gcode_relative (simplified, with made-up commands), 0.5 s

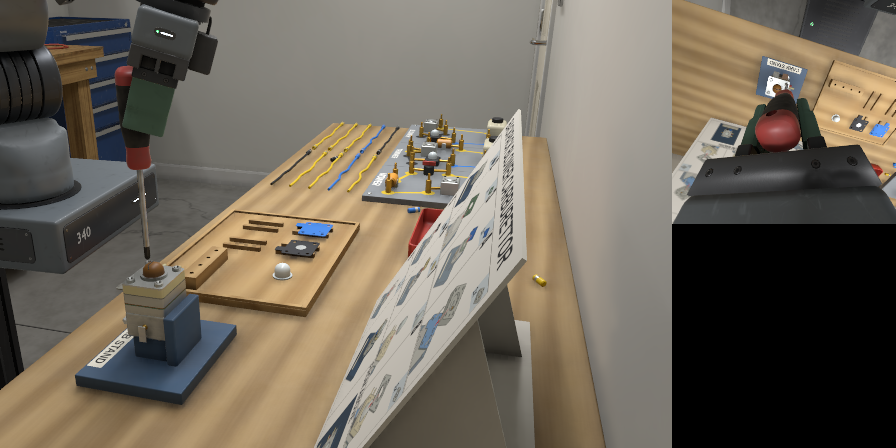R 399 -243 1088, -28 -11 -95, -38 92 0, 33. Base. Camera 707 -832 1221, -18 92 -36, 98 20 1

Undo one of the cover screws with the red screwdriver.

G91 G1 X-1.2 Y2.6 Z-4.2 A-0.2 B0.0 C14.2 S0.0
